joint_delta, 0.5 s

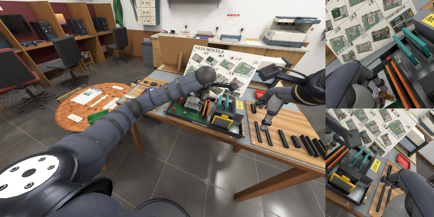R joints 106 47 -80 119 -105 92 -110, 499 -151 996, 0 0 -100, 100 0 0, 96, tips 15 -12 123, 21 106 124, 4 106 125, -13 107 122, -28 104 102. L joints 70 16 -55 92 35 -99 55, 617 46 890, 1 0 -100, -100 -3 -1, 0, tips 7 -36 125, 23 -56 125, 7 -45 70, -10 -41 63, -22 -41 56. Torso joints 545. Base. Camera 125 36 1262, 66 32 -68, 44 -90 0

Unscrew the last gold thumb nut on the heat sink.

Rt500500500 L500500500500500500500501t512489496i494509496m500500499r500500500l500500500 B500500500
